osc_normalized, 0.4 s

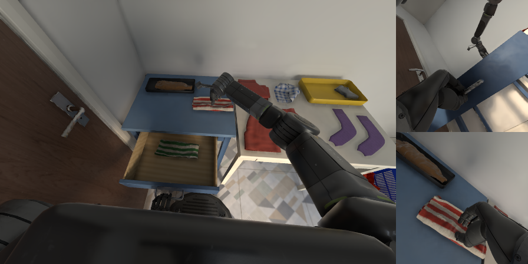R 650 -25 832, 0 5 -100, 100 6 0, 20, tips 15 29 125, 21 64 125, 4 64 126, -13 65 122, -28 67 109. L 152 152 689, 89 2 -45, -45 2 -89, 0, tips 15 -42 124, 21 -50 125, 4 -46 123, -13 -50 122, -28 -54 108. Base. Head 5 55. Camera 80 7 1375, 54 5 -84, 9 -100 0

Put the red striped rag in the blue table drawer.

[0.017, -0.009, -0.168, -0.005, 0.003, -0.028, 0.58, 0.000, 0.000, 0.000, 0.000, 0.000, 0.000, 0.000, 0.000, 0.000, 0.000, 0.000, 0.000, 0.000, 0.000, 0.000, 0.002, -0.001, 0.000, 0.000, 0.000, 0.000, 1.00, -0.009, 0.006, 0.006, 0.002, 0.009, -0.001, 0.000, 0.000, 0.000, 0.000, 0.000, 0.000, 0.000, 0.000, 0.000, 0.000, 0.000, 0.000, 0.000, 0.000]
